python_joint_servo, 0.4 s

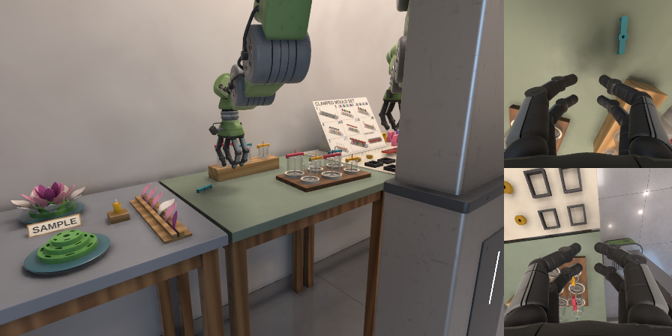R joints 54 -14 82 43 123 144 -104, 335 -544 985, 0 0 -100, -99 11 0, 19, tips 18 -18 146, 18 18 146, -18 18 146, -18 -17 146. L joints -19 23 38 35 141 118 -7, 587 16 894, -1 0 -100, 97 23 -1, 31, tips 18 23 146, 18 -24 147, -18 -24 147, -18 23 146. Torso joints 770. Base. Camera -314 540 1149, 80 -54 -26, -56 -82 -4
right.servo_j([0.941, -0.239, 1.423, 0.749, 2.155, 2.508, -1.818])
right.gripper.move(0.019)
right.move_thumb(0.018, -0.018, 0.146)
right.move_index(0.018, 0.018, 0.146)
right.move_middle(-0.018, 0.018, 0.146)
right.move_ring(-0.018, -0.017, 0.146)
left.servo_j([-0.340, 0.395, 0.671, 0.607, 2.453, 2.062, -0.120])
left.gripper.move(0.031)
left.move_thumb(0.018, 0.023, 0.146)
left.move_index(0.018, -0.024, 0.147)
left.move_middle(-0.018, -0.024, 0.147)
left.move_ring(-0.018, 0.023, 0.146)
torso.move(0.770)
base.move(0.000, 0.000, 0.000)

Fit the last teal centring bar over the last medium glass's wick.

right.servo_j([0.941, -0.238, 1.422, 0.749, 2.155, 2.508, -1.818])
right.move_thumb(0.018, -0.017, 0.146)
right.move_index(0.018, 0.017, 0.146)
right.move_middle(-0.018, 0.017, 0.146)
left.servo_j([-0.183, 0.556, 0.471, 0.524, 2.540, 1.889, -0.101])
left.move_index(0.018, -0.023, 0.147)
left.move_ring(-0.018, 0.024, 0.146)
